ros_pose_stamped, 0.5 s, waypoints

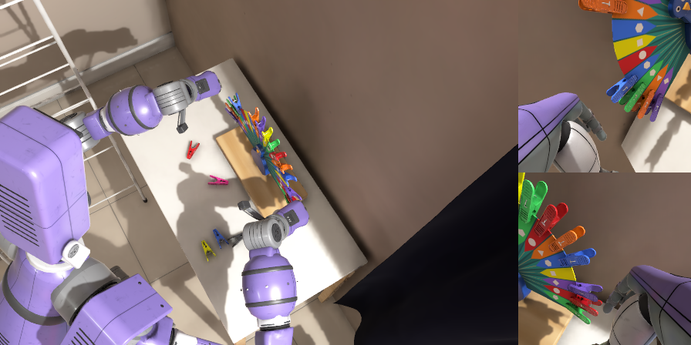R 526 -221 172, 7 19 -98, 96 -28 2, 29, tips 15 17 124, 15 77 125, 6 44 72, -10 40 65. L 630 187 213, 21 51 -84, -92 39 0, 28, tips 15 -17 124, 15 -77 125, 6 -43 72, -10 -40 65. Base. Camera 163 -423 1462, 29 24 -93, 68 -73 3
right_pose: {position: {x: 0.5261, y: -0.2207, z: 0.1720}, orientation: {x: -0.794, y: -0.599, z: -0.088, w: 0.055}}
right_gripper: {position: 0.0287}
right_thumb: {thumb_x: 0.0148, thumb_y: 0.0167, thumb_z: 0.1244}
right_index: {index_x: 0.0150, index_y: 0.0768, index_z: 0.1252}
right_middle: {middle_x: 0.0064, middle_y: 0.0441, middle_z: 0.0720}
right_ring: {ring_x: -0.0099, ring_y: 0.0401, ring_z: 0.0647}
left_pose: {position: {x: 0.6300, y: 0.1870, z: 0.2129}, orientation: {x: -0.530, y: 0.798, z: 0.159, w: 0.238}}
left_gripper: {position: 0.0279}
left_thumb: {thumb_x: 0.0153, thumb_y: -0.0171, thumb_z: 0.1242}
left_index: {index_x: 0.0152, index_y: -0.0768, index_z: 0.1250}
left_middle: {middle_x: 0.0063, middle_y: -0.0431, middle_z: 0.0721}
left_ring: {ring_x: -0.0097, ring_y: -0.0404, ring_z: 0.0646}
base: {forward: 0.0000, left: 0.0000, turn_left: 0.000}

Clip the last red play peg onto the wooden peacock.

right_pose: {position: {x: 0.4573, y: -0.1618, z: 0.1320}, orientation: {x: -0.792, y: -0.607, z: -0.060, w: 0.005}}
right_gripper: {position: 0.0282}
right_thumb: {thumb_x: 0.0145, thumb_y: 0.0174, thumb_z: 0.1241}
right_index: {index_x: 0.0150, index_y: 0.0768, index_z: 0.1251}
right_middle: {middle_x: 0.0064, middle_y: 0.0440, middle_z: 0.0740}
right_ring: {ring_x: -0.0099, ring_y: 0.0403, ring_z: 0.0650}
left_pose: {position: {x: 0.5681, y: 0.2386, z: 0.1529}, orientation: {x: -0.387, y: 0.919, z: 0.034, w: 0.074}}
left_gripper: {position: 0.0280}
left_thumb: {thumb_x: 0.0154, thumb_y: -0.0173, thumb_z: 0.1247}
left_index: {index_x: 0.0152, index_y: -0.0770, index_z: 0.1248}
left_middle: {middle_x: 0.0063, middle_y: -0.0436, middle_z: 0.0742}
left_ring: {ring_x: -0.0099, ring_y: -0.0405, ring_z: 0.0658}
base: {forward: 0.0000, left: -0.0002, turn_left: 0.000}
